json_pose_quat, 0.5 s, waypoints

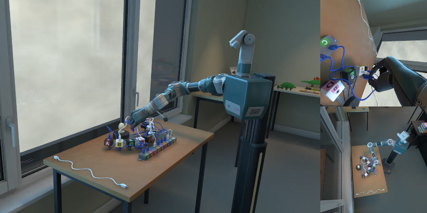R 587 -260 160, 28 -60 -75, 87 48 -6, 0, tips 17 37 124, 22 58 125, 6 45 63, -10 43 56, -22 42 51. Base. Camera 1035 1228 714, -37 -89 -26, -93 36 7
{"arm": {"position": [0.587, -0.260, 0.160], "rotation": [0.292, 0.466, 0.810, -0.204], "gripper": 0.000, "thumb": [0.017, 0.037, 0.124], "index": [0.022, 0.058, 0.125], "middle": [0.006, 0.045, 0.063], "ring": [-0.010, 0.043, 0.056], "little": [-0.022, 0.042, 0.051]}, "base": [0.000, 0.000, 0.000]}

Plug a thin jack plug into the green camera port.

{"arm": {"position": [0.586, -0.279, 0.121], "rotation": [0.314, 0.505, 0.765, -0.247], "thumb": [0.021, 0.046, 0.121], "index": [0.017, 0.048, 0.121], "ring": [-0.010, 0.042, 0.056], "little": [-0.021, 0.041, 0.051]}, "base": [0.000, 0.000, -0.001]}
